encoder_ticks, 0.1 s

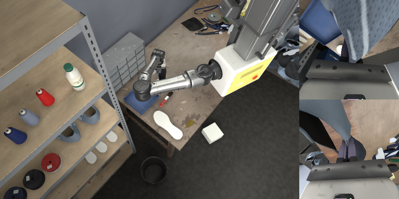R joints 90 77 -120 114 85 -60 -70, 384 -410 368, -4 13 -99, 96 29 0, 2. L joints 94 82 -106 133 82 -81 27, 347 372 476, 0 0 -100, -41 -91 0, 6. Torso joints 374. Base. Camera -492 818 1788, 44 -18 -88, -46 -89 -4
3072,2922,687,3342,3018,1360,1246,2,3114,2984,846,3556,2985,1129,2353,6,374,0,0,2048

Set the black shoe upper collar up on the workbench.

3041,2914,689,3256,3044,1391,1160,0,3115,2984,846,3555,2985,1129,2353,5,374,0,0,2048
